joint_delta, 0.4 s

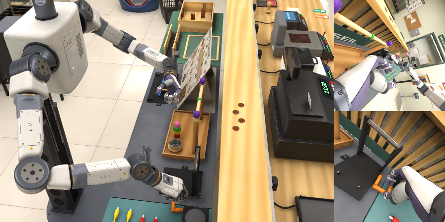R joints 24 57 -45 97 39 -42 34, 548 -327 855, 3 5 -100, 99 11 4, 25, tips 15 27 124, 24 67 125, 7 67 125, -10 40 66, -22 39 59. L joints 24 41 -43 98 127 -46 24, 457 33 1042, -46 -88 10, -82 47 32, 32, tips 14 -23 125, 24 -70 126, 6 -70 126, -10 -40 66, -21 -39 59. Torso joints 795. Camera 659 -1074 1887, -13 76 -64, 99 15 -2

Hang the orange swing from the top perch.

R498498499497497503500499t500500500i500500500m500500500r500500500l500500500 L490494507494513490487499t501498500i500501500m500500500r500500500l500500500
